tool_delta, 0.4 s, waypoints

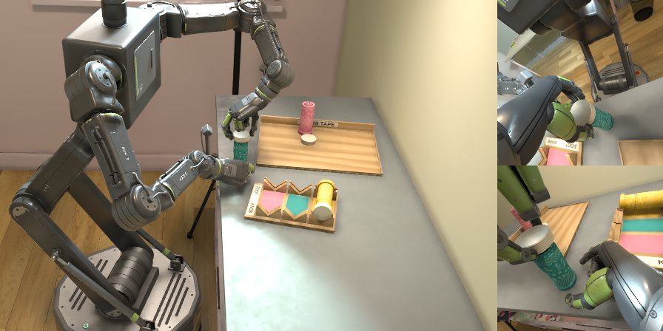R 26 1053 1536, 9 63 77, 99 0 -12, 43, tips 15 7 124, 15 86 125, 6 44 74, -10 40 66, -22 39 60. L 28 949 1578, 0 100 0, 97 0 26, 49, tips 14 -14 124, 24 -77 125, 6 -79 125, -10 -43 56, -22 -41 51. Base. Camera 1081, 3 56 83, 100 -5 0

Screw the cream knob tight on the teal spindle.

R508499524500490500499t500499500i500500500m500500500r500500500l501500500 L500499501500499444516t501508500i500490500m500492500r500502507l500502505 B500500500
